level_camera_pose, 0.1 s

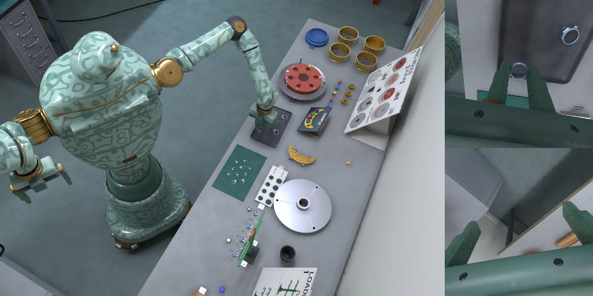R -495 1004 464, 0 100 0, 87 0 50, 110. L 184 1396 952, -3 100 -7, 87 -1 -50, 24. Base. Camera 1454, 1 86 52, 100 -1 0
R376751366500600500587500550110 L546849488497600493587499450024 B500500500

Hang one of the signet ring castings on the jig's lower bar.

L545846485499600492583496445000
